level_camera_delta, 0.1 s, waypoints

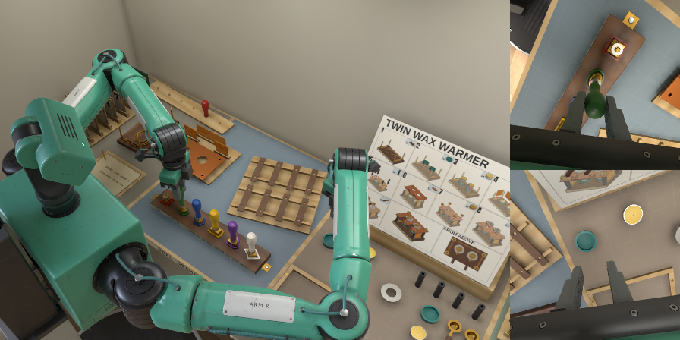R 216 1021 780, 0 100 0, 71 0 -71, 32. L -231 1056 903, 0 100 0, 27 0 96, 25. Base. Camera 1166, -1 73 68, 100 1 0

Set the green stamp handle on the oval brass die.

R500500500500500500500 L500499501500501500490 B500500500
